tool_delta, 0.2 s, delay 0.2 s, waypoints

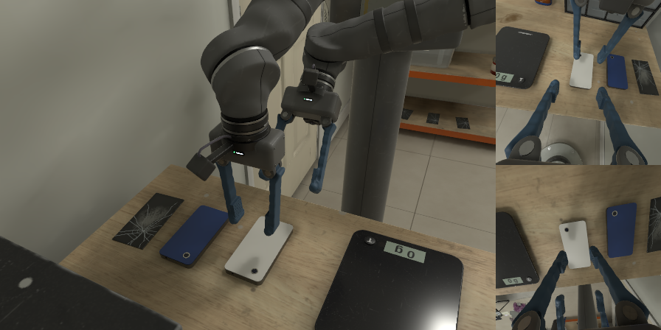R -23 431 457, 0 100 -1, -88 0 47, 47. L 44 425 547, -34 69 -64, -89 0 46, 80. Camera 508, -4 58 81, 100 7 0

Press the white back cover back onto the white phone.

R490509446500499501533 L489489451500499501500
